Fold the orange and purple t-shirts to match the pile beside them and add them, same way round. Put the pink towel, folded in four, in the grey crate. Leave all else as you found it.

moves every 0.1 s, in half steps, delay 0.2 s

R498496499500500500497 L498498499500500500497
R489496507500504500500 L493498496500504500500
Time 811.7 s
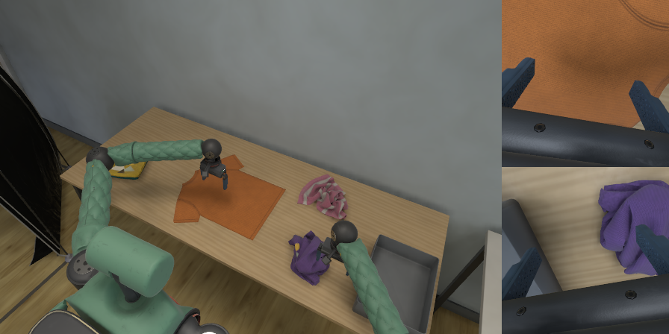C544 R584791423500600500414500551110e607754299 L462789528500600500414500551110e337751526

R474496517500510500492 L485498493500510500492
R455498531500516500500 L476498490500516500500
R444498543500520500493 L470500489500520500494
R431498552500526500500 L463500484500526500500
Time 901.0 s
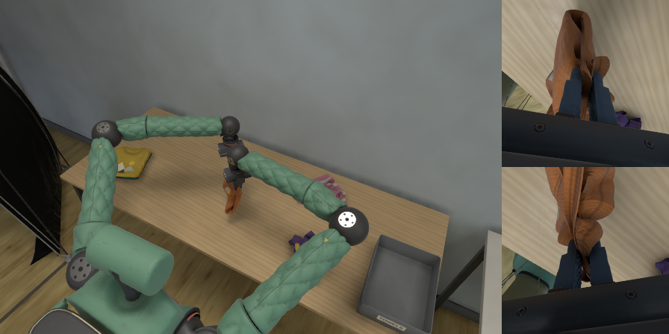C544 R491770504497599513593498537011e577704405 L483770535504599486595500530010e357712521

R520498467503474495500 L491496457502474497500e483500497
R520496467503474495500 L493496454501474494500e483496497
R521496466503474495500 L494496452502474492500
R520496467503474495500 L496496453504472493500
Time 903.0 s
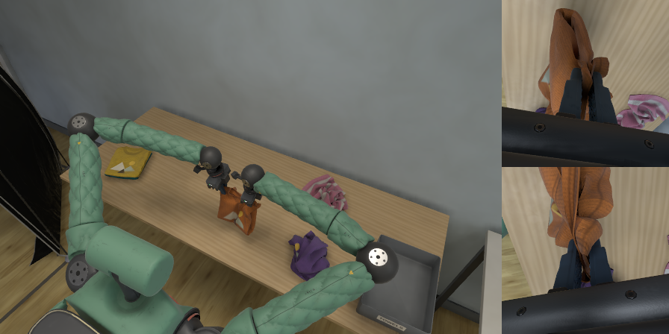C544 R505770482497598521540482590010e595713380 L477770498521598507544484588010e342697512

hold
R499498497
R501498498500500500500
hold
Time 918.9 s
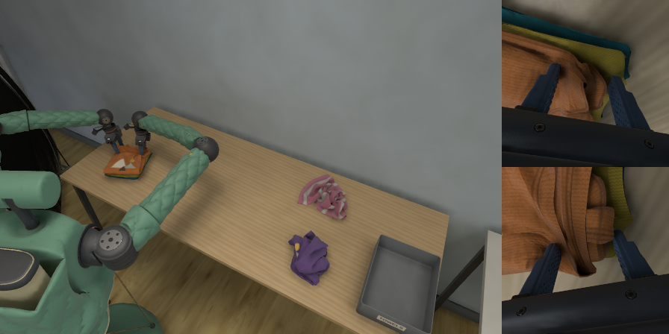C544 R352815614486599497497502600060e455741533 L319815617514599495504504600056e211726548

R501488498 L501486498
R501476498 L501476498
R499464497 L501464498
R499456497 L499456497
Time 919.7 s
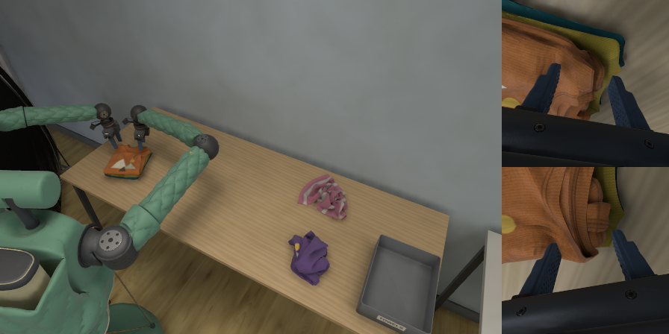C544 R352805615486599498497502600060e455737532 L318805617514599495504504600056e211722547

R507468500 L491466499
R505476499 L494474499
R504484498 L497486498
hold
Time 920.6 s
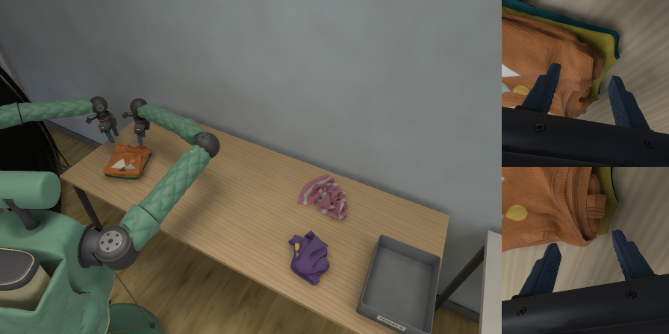C544 R354796615486599498497502600060e456733530 L317796617514599495504504600056e209718545

R487520494503504507473 L517518491504500493462e509522512
R489526496503504507500 L518524494504500493500e511524513
R490530497503504507496 L515530495504500493496e512526514
R494534499 L511534497
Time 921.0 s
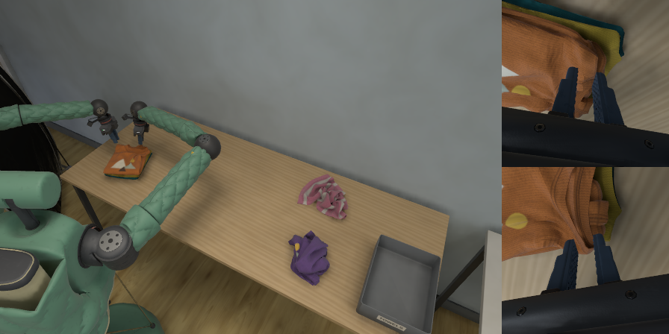C544 R352800614482598500499500600011e457736530 L319800616517598497504502600011e208720545

R495532501502500501495 L506532501501500498495
R498530508502500501500 L503532507
R501530510e482520515 L501530510
R503526511e482522515 L500526512
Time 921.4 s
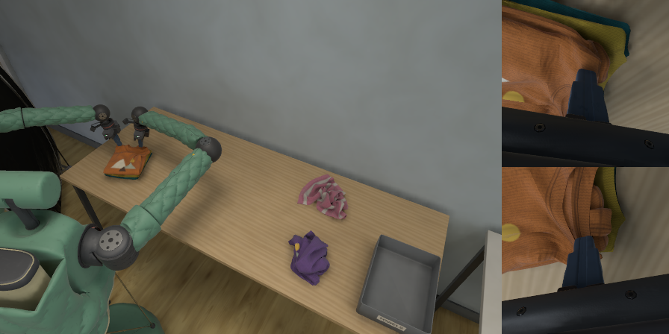C544 R350807614480598501501499600000e458740531 L322807616520598499504500600000e208723546

R502518513e482524515 L500518512
R501514510e483520513 L501512510
R500508507 L502508508
R500504504 L500504504
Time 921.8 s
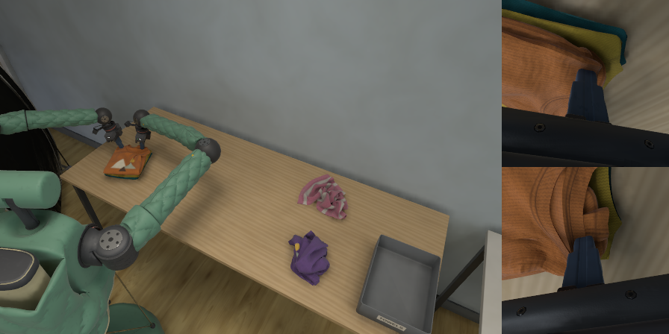C544 R351813617479598502501499600000e456743532 L322813619520598499504501600000e210727548

hold
hold
L501498498
hold
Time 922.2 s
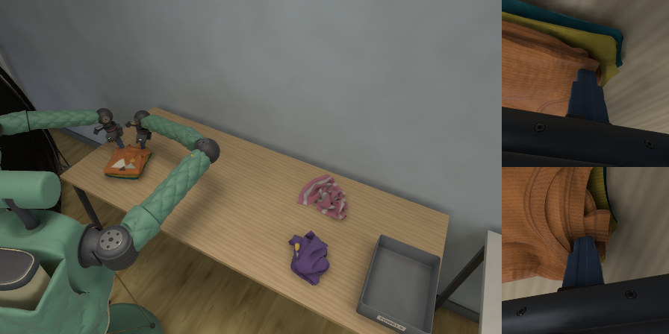C544 R351815618479598502501498600000e455743533 L322814620520598499504500600000e211728548

hold
R501498498
R499500497 L501500498
R499502497
R499502502 L501498503
R500500504 L500498504
R500500507 L501500505
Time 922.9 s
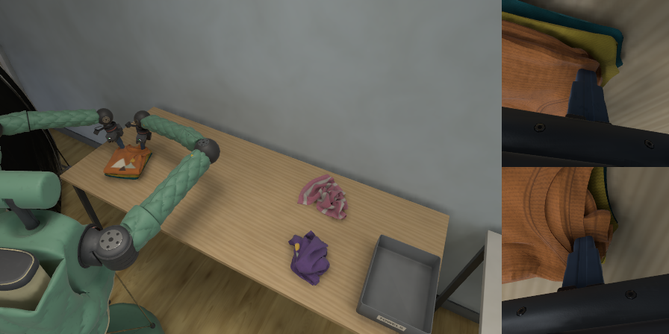C544 R351815618479598502501498600000e455743533 L322815620520598499504500600000e211728549

R500500507 L501500505
R500500507 L500498507
R500500507 L500498507
R500500507 L500498507
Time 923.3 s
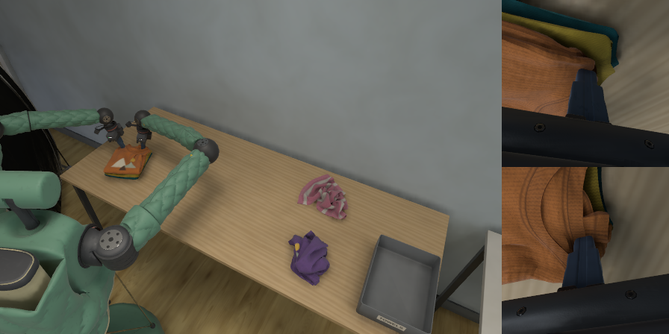C544 R351816620479598502501499600000e454744533 L322815622520598499504500600000e212729549

R500500507 L501498505
R500498507 L503498507
R501500505 L503498507
R501500503 L501498503
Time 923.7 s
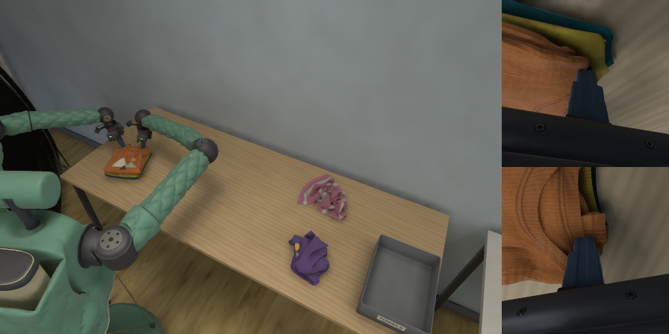C544 R351816622479598502501499600000e454744534 L322815624520598499504500600000e212729550

hold
hold
hold
R500488500 L501486498
R500474500 L501472498
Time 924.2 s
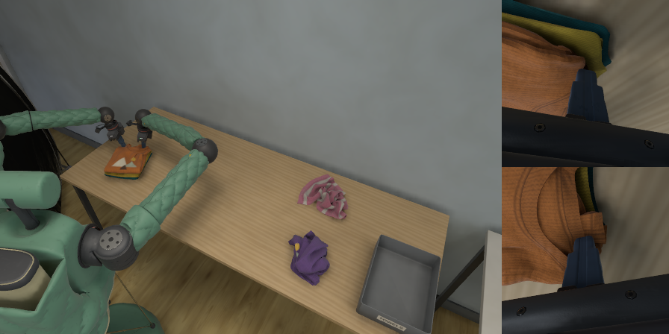C544 R351816623479598502501499600000e453745534 L322815624520598499504500600000e213730550

R499458497 L501458498
R500446496500500500510 L499446497500500500510e511488502
R506438490499500497500 L497440493502500501500e512480500
R513436487498500496522 L492436490502500504522e508478498
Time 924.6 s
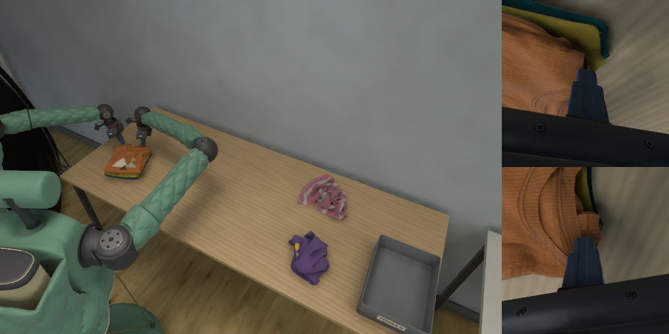C544 R351811623479598502501498600000e453743534 L322810625520598499504500600000e213728549

R517446484497500493500 L490444489503500507500e508480498
R517454484497500493508 L490454489503500507508e510482499
R517466484497498493500 L490466489503500507500
R513474487496500495500 L492476490
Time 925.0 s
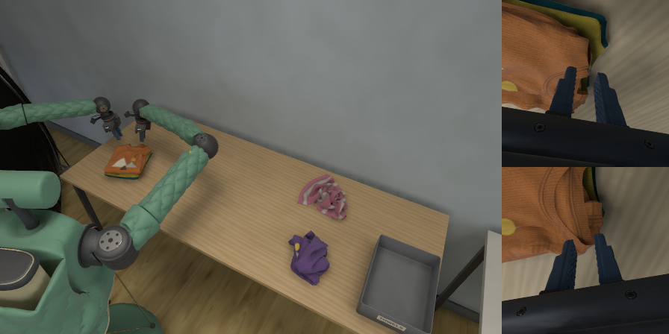C544 R353799621483598500501500600030e454736532 L321798623517598500504499600030e212721547

R508484491 L496486495502500504500
hold
hold
hold
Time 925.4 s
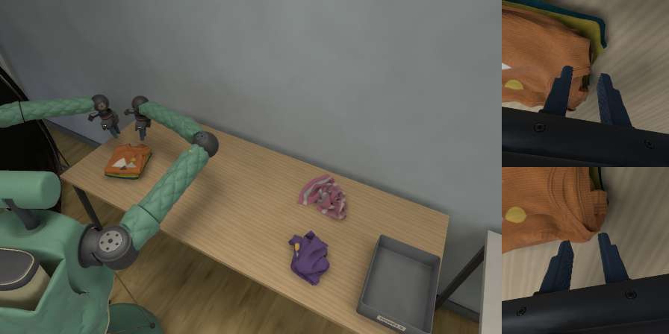C544 R355795618485599498501502600030e455733531 L319794622514599502505497600030e211717545

L499496497
R499490497e488502509 L500490496e513506510
R499478497e488490509 L500478496e513496510
R501466498e488480509 L499466497e513482510
R501456498e488474509 L499456497e513474510
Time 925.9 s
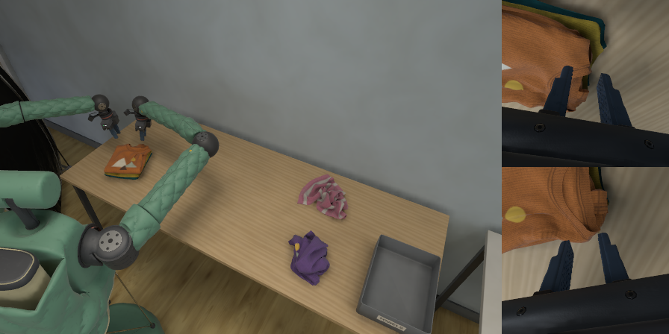C544 R355795619485599498501502600030e455732531 L319794622514599502505497600030e211717545

R501446498e488468509 L501446498e513470510
R499446497e487466511 L501448498e513470510
R499450497e487466511 L501450498e513470510
R499454497e487468511 L499454497e513470510
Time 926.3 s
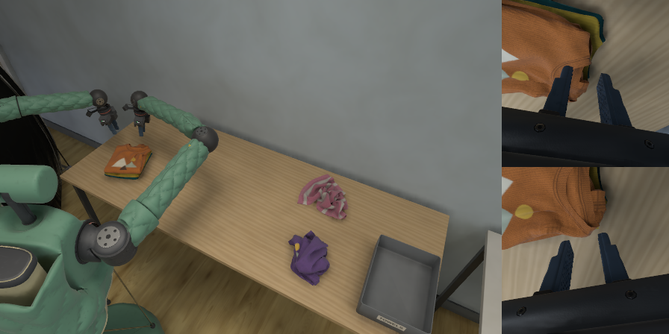C544 R356786619485599498501502600030e455724531 L319785622514599502505497600030e211709545

R501458498e487470511 L499456497e513472510
R501458498e488472509 L501458498e513474510
R501458498e487474511 L501458498e514474511
R499458497e488474512 L501460498e514474511
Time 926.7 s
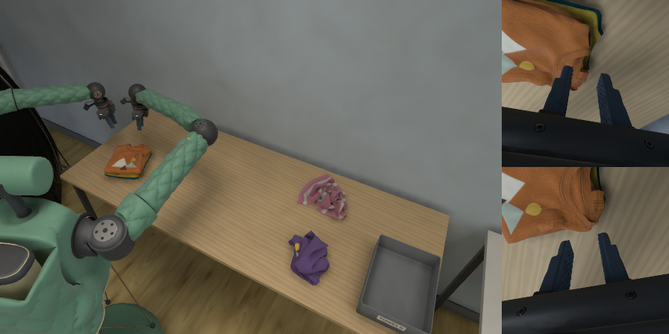C544 R355777619485599498501502600030e455715531 L319776622514599502505497600030e211700545

R499458497e488472512 L499458497e512472512
R499452497e487466511 L499452497e513468510
R499454497e487468511 L500454496e514470511
R499452497e487468511 L502452497e514472511
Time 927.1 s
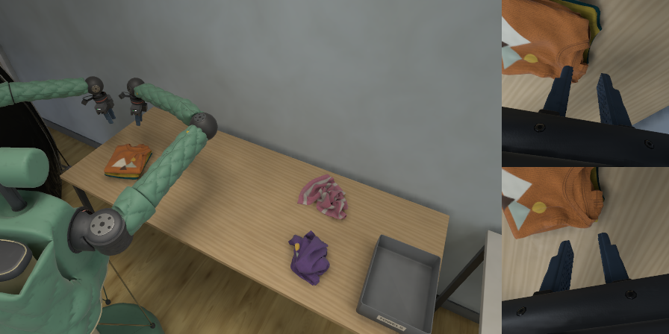C544 R355768619485599498501502600030e455707531 L319768622514599502505497600030e211691545

R501454498e487470511 L501454498e514472511
R501458498e487472511 L499458497e514474511
R502462497e487474511 L499460497e514474511
R499464497e488474512 L501464498e513476513
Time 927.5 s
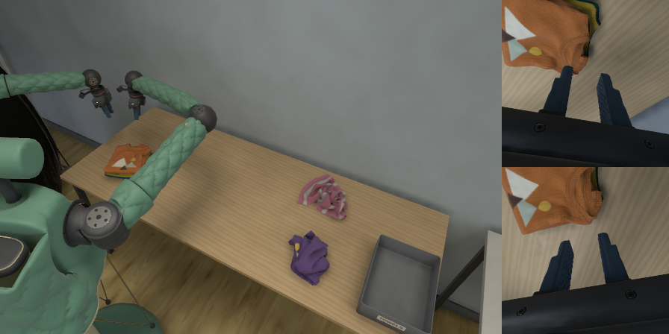C544 R355759619485599498501502600030e455698531 L319758622514599502505497600030e211682545

R499474497e488484512 L501476498e515484514
Re487498511 L499488497e514496511
L499496497
hold
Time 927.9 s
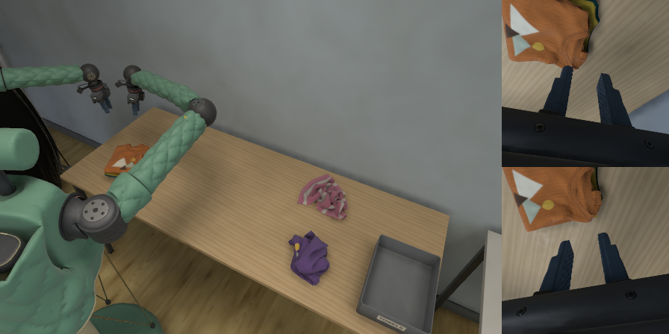C544 R355752619485599498501502600030e455690531 L319752622514599502505497600030e211675545

hold
hold
hold
B499497499
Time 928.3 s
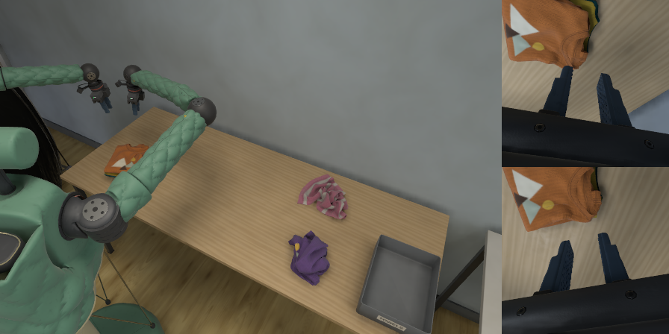C544 R355753619485599498501502600030e455690531 L319752622514599502505497600030e211674545

B498491496
B496484493
B494478490
L508496495500500500500 B493471487
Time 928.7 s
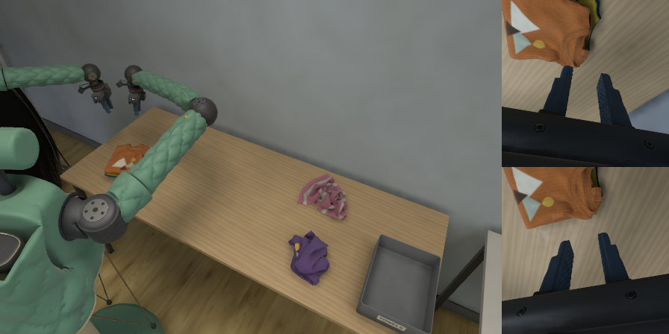C544 R358752618486599498502502600030e457690530 L322752621515599502505497600030e213674545

B492465485
B490460482
B488456480
B487450477
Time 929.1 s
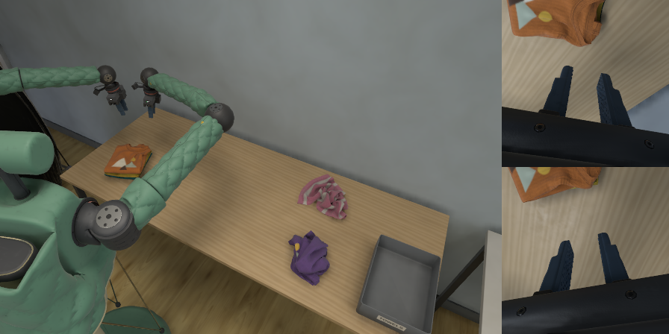C544 R380752612485599499506502600030e474690521 L344752617515599501509497600030e230674545

B486446476
R505496496 B485442474
B484440472
B483437471
